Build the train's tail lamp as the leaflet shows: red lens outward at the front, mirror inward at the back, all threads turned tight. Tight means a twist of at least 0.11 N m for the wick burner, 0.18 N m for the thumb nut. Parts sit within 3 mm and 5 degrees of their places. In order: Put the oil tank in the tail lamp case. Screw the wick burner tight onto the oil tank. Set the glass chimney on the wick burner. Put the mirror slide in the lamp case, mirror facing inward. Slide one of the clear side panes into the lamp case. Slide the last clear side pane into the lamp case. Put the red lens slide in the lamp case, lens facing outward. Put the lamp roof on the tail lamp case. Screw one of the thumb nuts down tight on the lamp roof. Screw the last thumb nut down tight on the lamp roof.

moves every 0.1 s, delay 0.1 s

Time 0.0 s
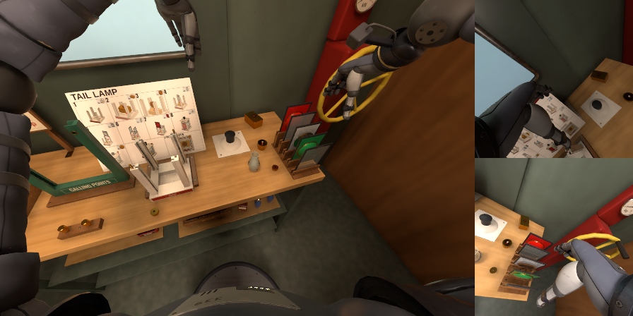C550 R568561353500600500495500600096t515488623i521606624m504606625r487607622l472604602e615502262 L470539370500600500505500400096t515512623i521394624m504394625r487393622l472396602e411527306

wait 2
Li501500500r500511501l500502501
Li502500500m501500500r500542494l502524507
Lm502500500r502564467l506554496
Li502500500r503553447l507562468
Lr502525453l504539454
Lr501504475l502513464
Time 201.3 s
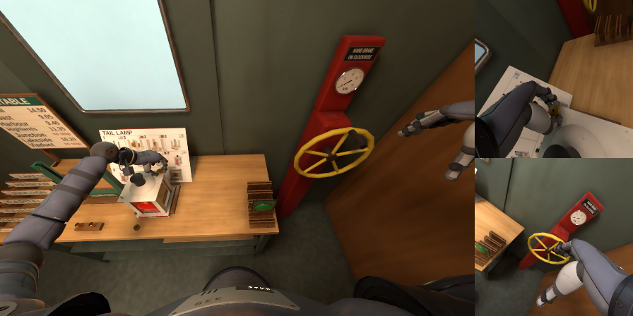C550 R596561307500600500495500600096t515488623i521606624m504606625r487607622l472604602e637568240 L412645354500600499425499434018t517469624i524436625m506435625r490460563l479461557e381601261

L501499501500557499500i499507498l500500498
L501500501500558499500t499493498i499504499m500504499
L501500501500558499500t500498500i500501500m500501500r500500501l500500501
L501499501500544500500t500501500i500498500m500498500
L501500501500502500500t500501500i500497500m500497500
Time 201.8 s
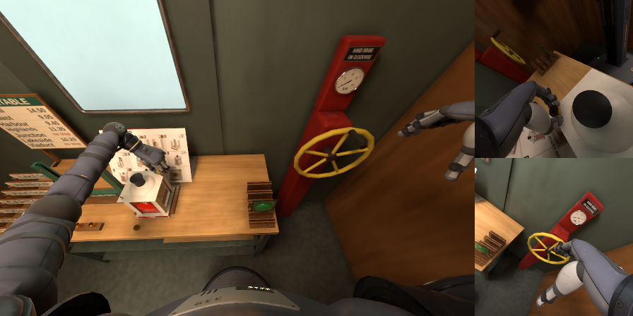C550 R596561307500600500495500600096t515488623i521606624m504606625r487607622l472604602e636568240 L412645354500600500404500529020t517471624i523436625m506436625r490460561l479460555e392594286

L501500500500464500500m500498500
L499500498500447500500i500499500e470516452
L499500497500444500500
L500500498501443499500
L502499500501444499500e486513455
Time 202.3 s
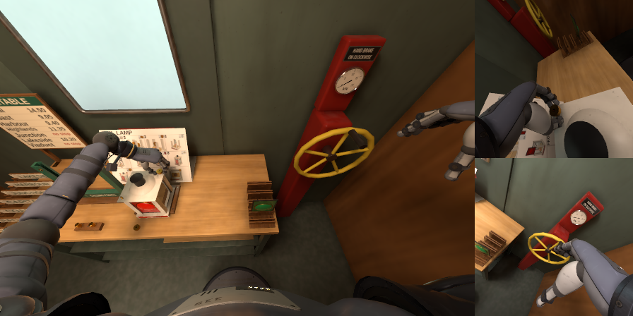C549 R596561307500600500495500600096t515488623i521606624m504606625r487607622l472604602e637568240 L412645354499600499408499460023t517472624i524434625m506433625r490460562l479460556e384598273

L503499501501447499500e504526464
L502500501501448500500t498497500i500499500m500499500r500500504l500501504e518535473
L500500500500447500500t499497500i500501500m500501500e523533482
L499499500500451500500t499492498i500503499m500503499r500499501l500500501
L500500501500486500500t501488497i499506499m500506499r500500497l501500497
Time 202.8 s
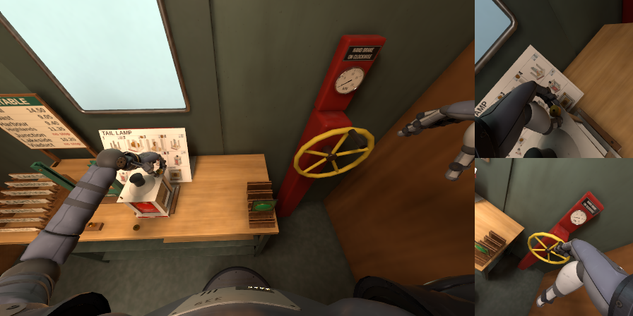C550 R596561307500600500495500600096t515488623i521606624m504606625r487607622l472604602e636568240 L412645354501600499483500402023t515471624i524434625m506433625r490460565l479461559e386610255

L501501501500527501500t501487496i499506498m500505498l501500497
L500500501500548501500t502487496i499505499m500506498r500500497l501499497
L501500501500552499500r500500497l501500498e481469521
L500500501500552499500l500500498e489471529
L500500501500552500500r499500497l500500498
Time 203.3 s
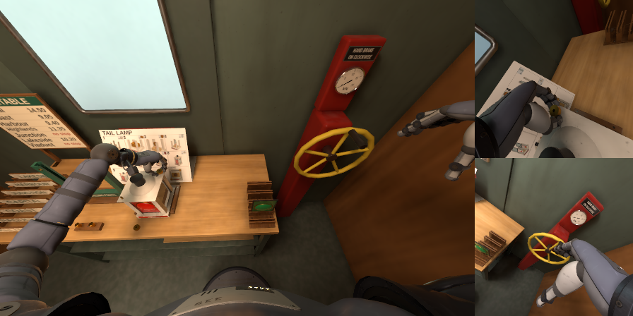C550 R596561307500600500495500600096t515488623i521606624m504606625r487607622l472604602e637568240 L413645354500600499433499426018t516469624i523436625m506436624r491460561l480461555e382604259

L501500501500554500500t499488497i499506499l500500498
L502500501500556500500
L502501500499557500500t499494498i500503499m500502499
L502501500499557500500t500499500i500499500m500499500r501500501l500500501
L502500500499532500500t500501500i500498500m500498500
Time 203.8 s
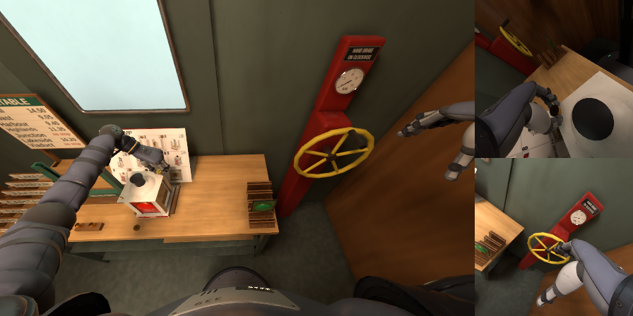C550 R596561307500600500495500600096t515488623i521606624m504606625r487607622l472604602e636568240 L412645354500600500402500517019t517470624i524436625m506436624r490460558l479461553e389595282

L502500500499488500500t500501500i500498500m500498500
L501500498499456500500m500499500
L499500497500445500500
L499500497500444500500t501498499e473513449
L500500499500445500500t501498499
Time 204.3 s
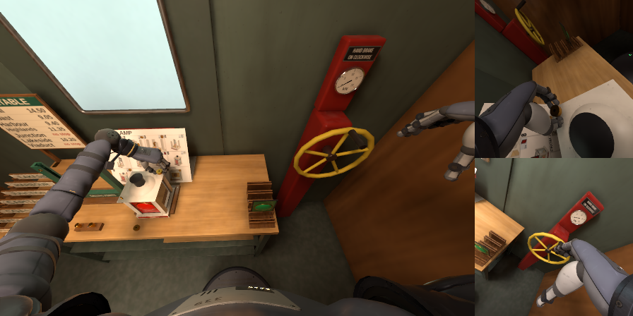C550 R596561307500600500495500600096t515488623i521606624m504606625r487607622l472604602e637568240 L412645354500600499404499474023t516472624i524434625m506434624r491460559l479461554e387598276

L502500500500447500500t501500500e487511459
L503500501501448499500t500501500e506526466
L501500500501448500500t498503501i500504500m500503501r499500507l500500506e518533474
L500500499500447500500
L499499500500456500500m500503501
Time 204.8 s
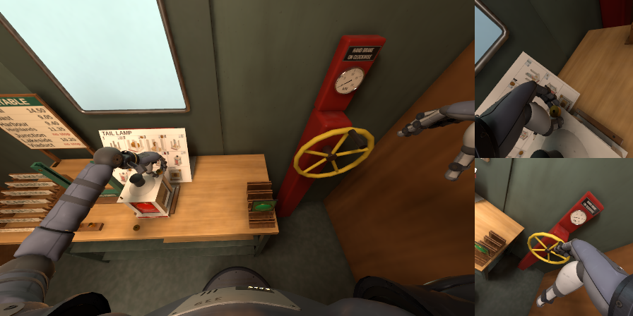C550 R596561307500600500495500600096t515488623i521606624m504606625r487607622l472604602e636568240 L412645354501600499468499405024t516474624i524435625m506435625r491460563l479461557e384608256

L500500501500494501500t500497499i500499500m500501499r500499501l500500501
L500501500500532501500t501491498i499502499m500503498r500499498l500500498e488486505
L499501500500550500500t501486496i499504498m500505497r500500497l501500497e482476513
L499500500500552500500r500500497e481468522
L499500500500552500500t500488497i500505499m500506498r500500497l501499497
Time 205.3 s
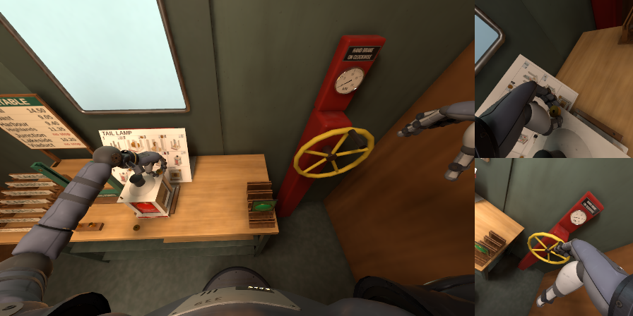C550 R596561307500600500495500600096t515488623i521606624m504606625r487607622l472604602e636568240 L413645354500600499445499417019t516471623i523437624m506436624r490460564l479461557e383607257

L499500501500553500500r500500497
L501500501500555499500t498490498i499506499r500500497l500500498
L501500501500556499500t498491498i499505499l500500498
L500500501500557500500t499495499i500502499m500502499r500499500l500500499
L501500500499555500500t500499500i500499500m500499500r500500502l500500501
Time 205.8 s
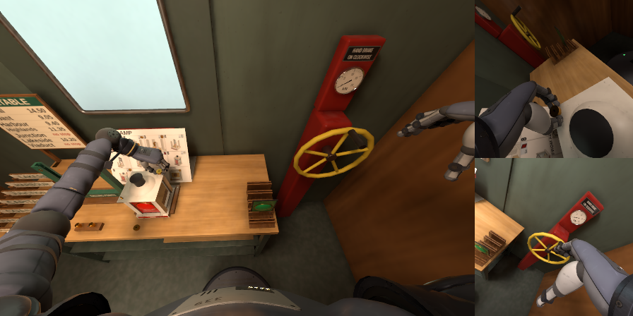C550 R596561307500600500495500600096t515488623i521606624m504606625r487607622l472604602e636568240 L412645354500600500400500501019t517470624i524437625m506437625r490460560l479460554e387597278

L501500500499524500500t500501500i500498500m500498500r500500502
L501500500499479501500
L500500499500452501500e472516458
L499500497500445500500t500499499
L499500498500443499500t501498499
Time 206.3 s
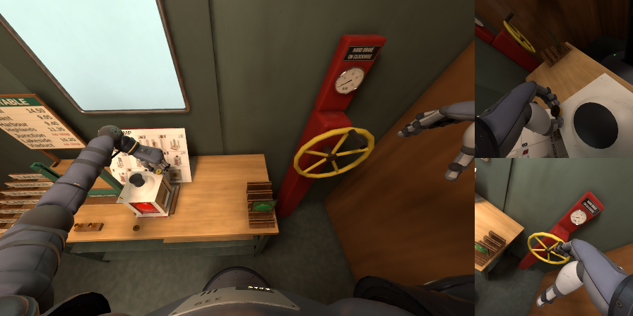C550 R596561307500600500495500600096t515488623i521606624m504606625r487607622l472604602e636568240 L412645354499600500400499490023t516473624i524435625m506434625r490460562l479460555e388596280

L501500500500443499500
L502499501500445500500e496521459
L502499500501446500500t499502501i500500501m500500501r500500502l500500502e516536467
L501500500501446500500t498503501i500504501m500504501r500500504l500501504e524537475
L499500500500446500500t498501500i500499500m500499500
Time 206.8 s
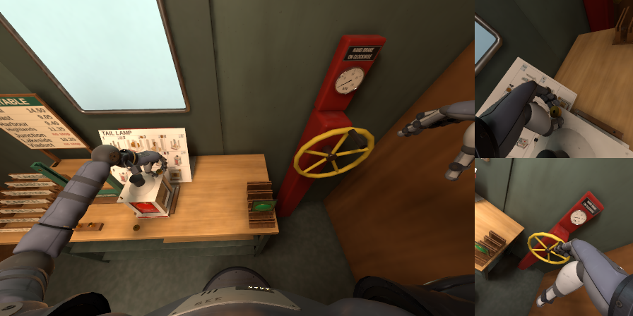C550 R596561307500600500495500600096t515488623i521606624m504606625r487607622l472604602e636568240 L413645354501600499456500410024t516473624i524434626m506434625r490460563l478460556e384607258

L499500500500457500500t499493499i499503499m500503499r500500501
L500500500501478501500t501487497i499505498m500505497r500500497l501499498
L500501500500494501500t501485497i499507498m500507498
Lt501489497
Lt501489497r500500497l501500498
